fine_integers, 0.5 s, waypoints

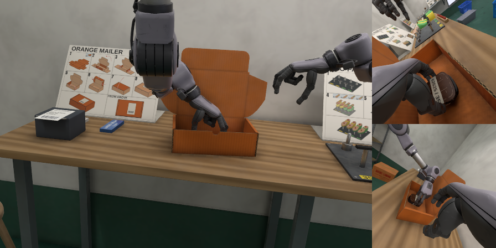R 344 -178 192, 11 32 -94, 32 89 34, 58, tips 15 10 124, 24 83 125, 5 83 125, -11 40 66, -27 38 59. L 381 54 31, 0 0 -100, 0 100 0, 69, tips 15 -6 125, 24 -90 126, 5 -89 126, -12 -43 56, -28 -40 51. Base. Camera -601 171 371, 96 -4 -29, -3 -100 6
34403,-17794,19156,5171,29950,5221,5752,1498,1042,12434,2375,8285,12543,500,8303,12545,-1127,3985,6644,-2711,3790,5919,38110,5403,3058,-56,-31385,20,6855,1460,-600,12452,2444,-9012,12560,500,-8899,12550,-1177,-4283,5581,-2780,-4041,5058,0,0,0

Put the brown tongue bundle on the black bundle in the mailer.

34410,-17801,19160,5173,29960,5214,5736,1509,1040,12436,2386,8241,12544,500,8286,12546,-1123,3976,6645,-2738,3783,5928,38139,5368,3119,-53,-31420,21,7549,1457,-123,12446,2454,-9396,12568,500,-9296,12542,-1166,-4287,5573,-2739,-3967,5108,-3,6,2
